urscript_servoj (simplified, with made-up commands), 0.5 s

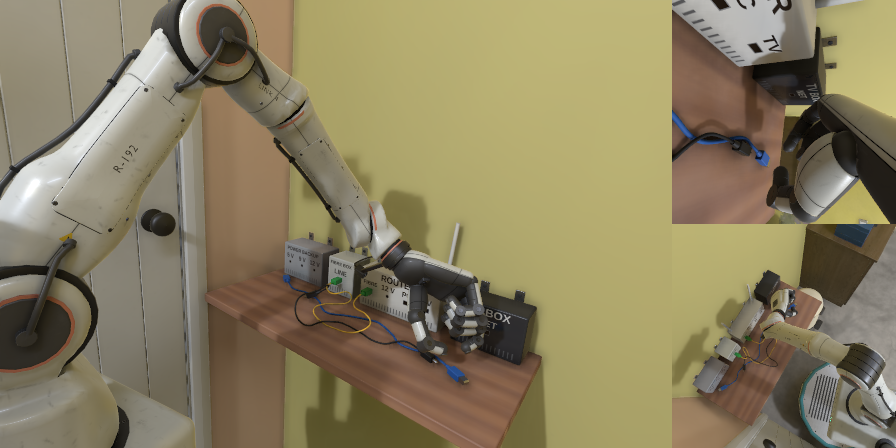R joints 21 29 107 123 -62 -96, 508 -392 863, -53 -44 -73, 64 -76 0, 14, tips 24 41 154, 24 92 156, 9 62 105, -14 57 94, -30 55 85. Torso joints 453. Base. Camera -111 -432 1228, 88 41 -23, 44 -90 5
servoj([0.3663, 0.4985, 1.8694, 2.1383, -1.0888, -1.6783])
rq_move(229)
set_thumb([0.024, 0.041, 0.154])
set_index([0.024, 0.092, 0.156])
set_middle([0.009, 0.062, 0.105])
set_ring([-0.014, 0.057, 0.094])
set_little([-0.030, 0.055, 0.085])
set_torso([0.453])
set_base([0.000, 0.000, 0.0000])

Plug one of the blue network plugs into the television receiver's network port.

servoj([0.3558, 0.5444, 1.9487, 1.8931, -1.0604, -1.5923])
set_base([0.000, 0.000, -0.0001])
